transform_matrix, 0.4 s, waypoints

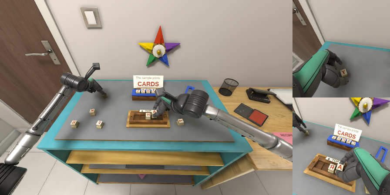R 470 -27 78, 0 47 -88, 100 0 0, 7, tips 15 31 124, 15 61 126, 7 45 62, -10 43 55, -22 42 51. L 633 266 61, 28 -37 -88, -80 -61 0, 28, tips 15 -17 125, 15 -77 126, 7 -44 74, -10 -40 66, -21 -39 60. Base. Head 1 36. Camera 145 2 473, 73 2 -69, 2 -100 0
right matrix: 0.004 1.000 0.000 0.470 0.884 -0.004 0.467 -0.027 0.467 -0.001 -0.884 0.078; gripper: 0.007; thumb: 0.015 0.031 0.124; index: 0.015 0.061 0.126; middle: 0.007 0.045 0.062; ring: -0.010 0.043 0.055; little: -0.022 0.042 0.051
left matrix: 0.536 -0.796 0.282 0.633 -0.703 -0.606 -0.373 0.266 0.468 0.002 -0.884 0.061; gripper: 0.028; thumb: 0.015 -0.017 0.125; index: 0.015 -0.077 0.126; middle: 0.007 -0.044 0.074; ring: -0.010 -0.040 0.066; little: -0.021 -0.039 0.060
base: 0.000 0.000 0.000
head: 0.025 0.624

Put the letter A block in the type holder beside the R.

right matrix: 0.004 1.000 0.009 0.470 0.888 -0.008 0.460 -0.027 0.460 0.006 -0.888 0.062; gripper: 0.000; thumb: 0.016 0.046 0.119; index: 0.017 0.047 0.121; ring: -0.011 0.043 0.055; little: -0.022 0.042 0.050
left ring: -0.010 -0.041 0.066; little: -0.021 -0.039 0.059
head: 0.023 0.621
